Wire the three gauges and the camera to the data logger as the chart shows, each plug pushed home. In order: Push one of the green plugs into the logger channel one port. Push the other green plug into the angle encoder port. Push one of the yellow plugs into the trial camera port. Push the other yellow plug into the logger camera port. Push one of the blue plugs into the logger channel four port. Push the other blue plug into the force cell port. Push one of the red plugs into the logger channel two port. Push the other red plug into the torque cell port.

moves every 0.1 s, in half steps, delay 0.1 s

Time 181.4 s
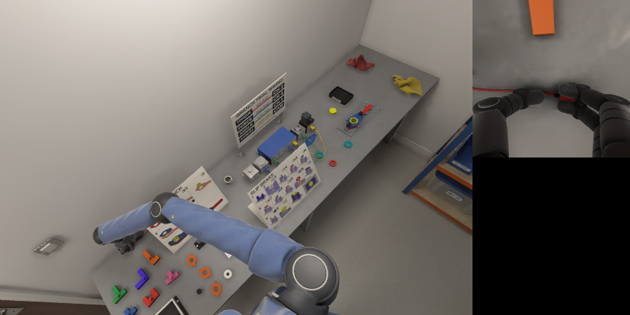C558 R298860336490599510428500431022t500477659i515521660m485522660e402720335

R518494455t500499500
R512472470500498500500
R505450489500490500500
R501450496499464498500
R501468494496440493500t500501500
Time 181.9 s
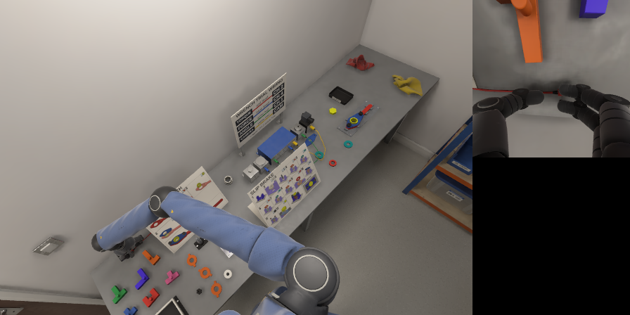C558 R301854328490599510430500429023t500476659i515522660m485522660e403713339

R498476493496428493500e487470486
R498482493498426493500e487484484
R500482494500426494500e489494485
R500484492500424492500e491508479
R500482494500426492500e489518477
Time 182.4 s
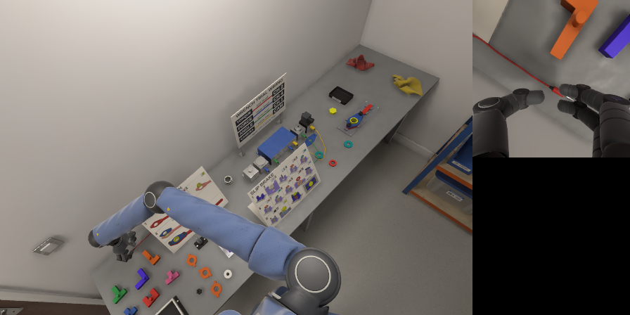C558 R301849327492600501489500401022t500477659i515522660m485522660e402705339

R500486492502428492500e488520472
R500486494504428493500e485520467
R500486492504430493500e485514463
R501488494503448495500e487512470
R500490494502468499500e490516481
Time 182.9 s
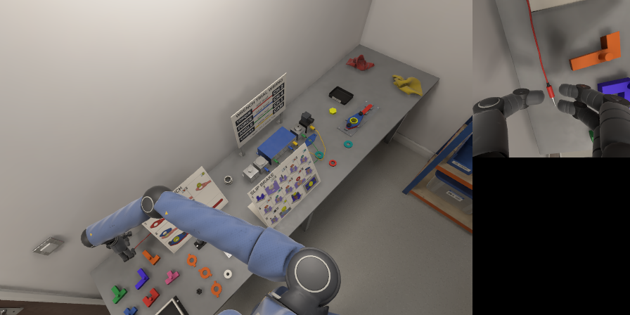C558 R300844325499600499560500420022t500477659i515522660m485522660e399706334

R503496497500484498500
hold
hold
hold
hold
hold
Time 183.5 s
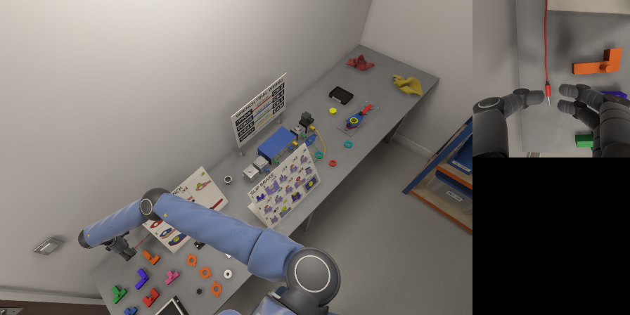C558 R300844325500600500568500426022t500477659i515522660m485522660e399707333

hold
R499506498502498500500
R496516499502494500500
R492532498500488500500e489548462
R488542499500486500500e491566452
R490548498500488500500
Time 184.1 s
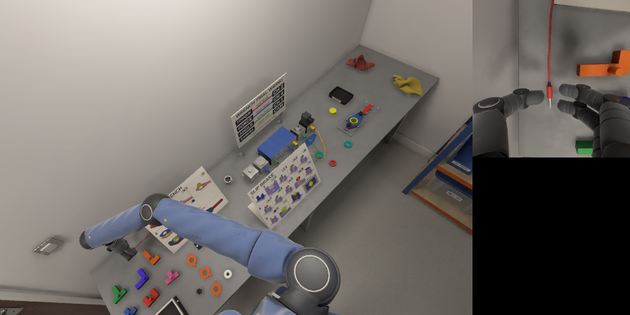C558 R299850326500600500572500431022t500477659i515522660m485522660e398711330

R492542498502490500500
R497530497501492502500e492552459
R502524499e500550469
R504520499e497538470
R503516497
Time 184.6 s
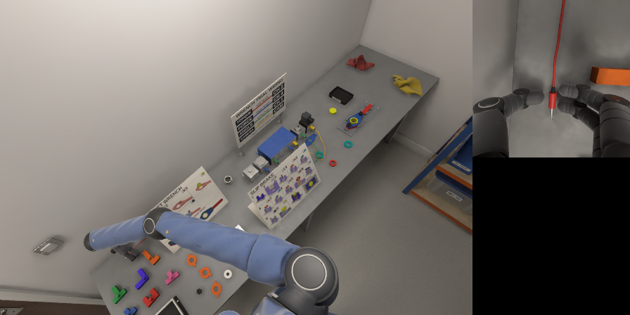C558 R297860326500600499577500436022t500477659i515522660m485522660e397724321

hold
Rt500499500
hold
R505504497
Ri500500501m500500501
Rt500499501
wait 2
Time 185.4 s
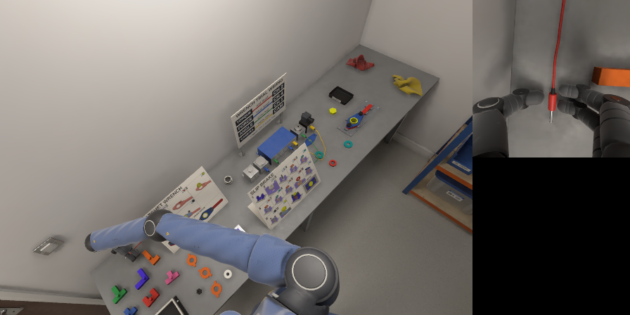C558 R297861326500600500577500436022t500477658i515521659m485521659e396725320

Rt500504501i500496501m500496501
hold
Rt500505500i500496500m500495500
Rt500504500i500495500m500495500
Rm500495500
Rt500503501i500496501
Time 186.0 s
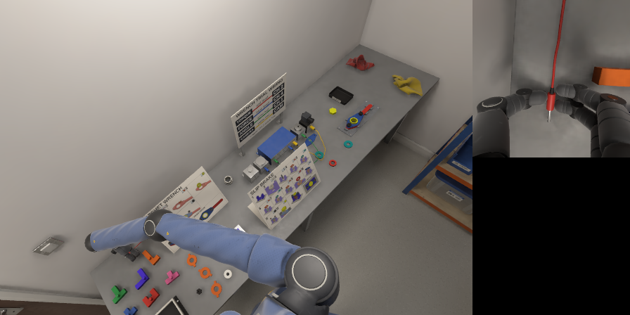C558 R296861326499600500577500436011t500482658i515516659m485516659e396725320

Rt500498501i500496501m500501501
Ri500496500
Rt500503498i500498499m500497499
Rt500510494i500494496m500492496
Rt500517490i500489493m500486493
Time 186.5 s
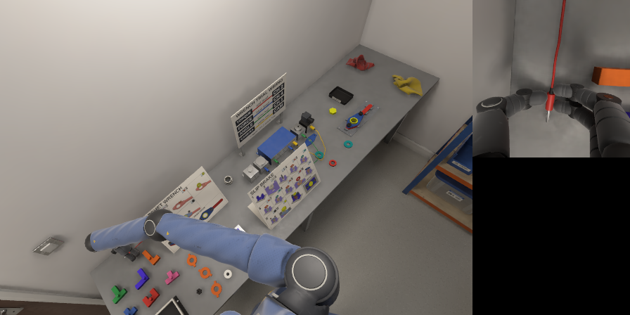C558 R296861326499600500577500436008t500483658i515512659m485514659e396725320

Rt500517490i500487493m500486493
R504498499i500488494
R504492499
R504484499i500487494m500486493
R503474497t500516491m500485493
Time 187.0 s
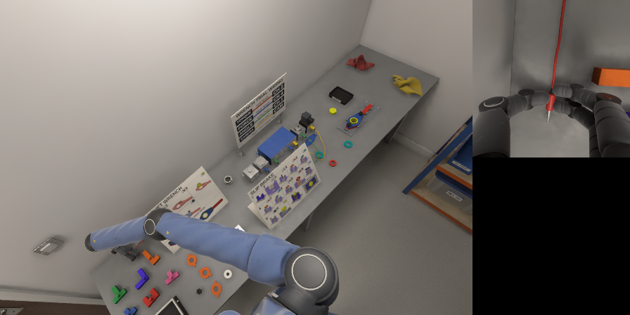C558 R297860326500600500577500436004t500486657i515512659m485513659e397725321

R503470497
R503468497
R505476497
R502488499t500517490i500486493m500484492
hold
